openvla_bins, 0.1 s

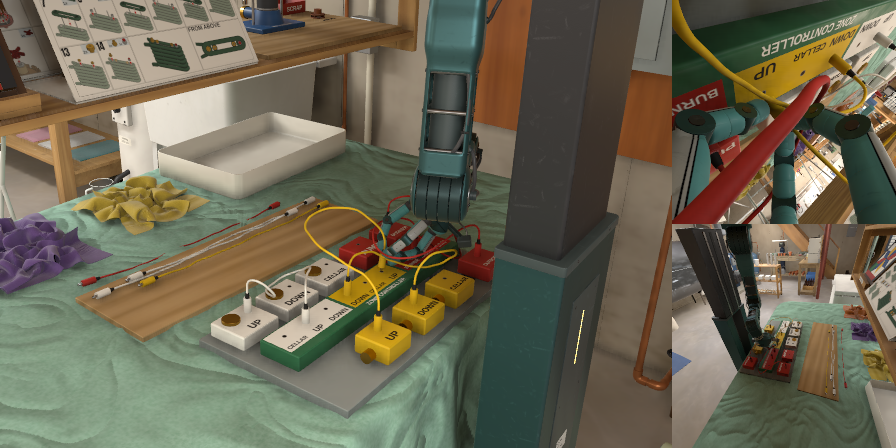R 100 53 1497, -74 68 2, -56 -59 -58, 13, tips 0 -23 152, 9 5 150, -9 5 149. Base. Camera 1549, 2 -91 -42

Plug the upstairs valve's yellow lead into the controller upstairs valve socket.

128 129 129 128 128 128 0 128 128 128 128 128 128 128 128 128 128 128 128
